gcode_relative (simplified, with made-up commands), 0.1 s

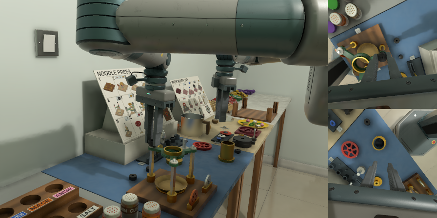R 414 -222 190, 0 0 -100, -61 79 0, 32. L 542 93 160, 0 0 -100, 95 -31 0, 25. Base. Camera 151 808 449, 44 -87 -22, -89 -46 5

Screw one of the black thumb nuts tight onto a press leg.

T2 G91 G1 X-0.1 Y0.1 Z-0.9 A0.0 B0.1 C-2.0 S0.1
